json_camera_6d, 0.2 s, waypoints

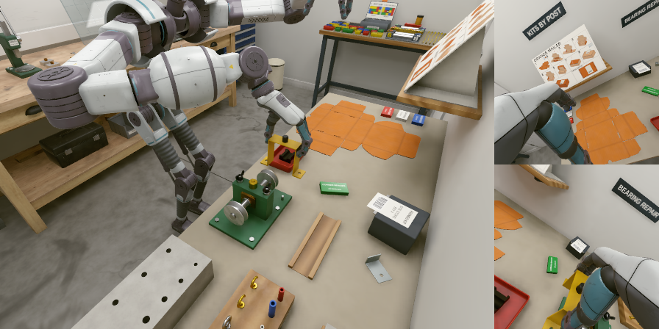R 116 -62 829, 0 78 63, 84 34 -42, 89, tips 22 2 154, 33 111 155, 9 111 155. L 292 -570 1021, 0 78 62, -91 -26 33, 119, tips 22 14 152, 30 -130 154, 6 -130 154. Base. Camera 656, 0 -78 -63
{"right": {"position": [0.116, -0.062, 0.829], "rotation": [0.542, -0.526, 0.655, 0.840, 0.339, -0.423], "gripper": 0.089, "thumb": [0.022, 0.002, 0.154], "index": [0.033, 0.111, 0.155], "middle": [0.009, 0.111, 0.155]}, "left": {"position": [0.292, -0.570, 1.021], "rotation": [-0.419, 0.563, -0.712, -0.908, -0.264, 0.325], "gripper": 0.119, "thumb": [0.022, 0.014, 0.152], "index": [0.030, -0.130, 0.154], "middle": [0.006, -0.130, 0.154]}, "base": [0.000, 0.000, 0.000]}

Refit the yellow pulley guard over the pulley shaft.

{"right": {"position": [0.093, -0.072, 0.799], "rotation": [0.550, -0.527, 0.648, 0.835, 0.349, -0.425], "gripper": 0.074, "thumb": [0.022, 0.021, 0.155], "index": [0.033, 0.103, 0.156], "middle": [0.009, 0.102, 0.154]}, "left": {"position": [0.292, -0.570, 1.022], "rotation": [-0.418, 0.564, -0.712, -0.908, -0.264, 0.325], "gripper": 0.119, "thumb": [0.022, 0.014, 0.152], "index": [0.030, -0.130, 0.154], "middle": [0.006, -0.130, 0.154]}, "base": [0.000, 0.000, 0.000]}
